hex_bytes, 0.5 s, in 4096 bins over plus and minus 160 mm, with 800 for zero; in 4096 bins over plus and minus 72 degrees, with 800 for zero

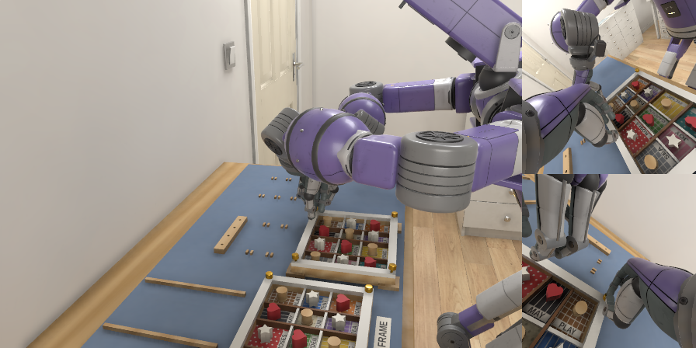R 111 485 999, -1 100 0, -96 -1 29, 0, tips 17 40 105, 20 51 107, 6 44 69, -10 41 61. L 94 426 866, 0 100 0, -45 -1 -89, 20, tips 15 -29 124, 24 -64 125, 6 -65 125, -10 -40 66. Base. Camera 531, -2 37 93, 100 5 0

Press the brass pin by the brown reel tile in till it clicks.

8047FA894800800800FFF7FF8267EF7FE7E87E38017FF7C580080C7C3800800800800800800C9D800800800800800800800800800800800800800800800
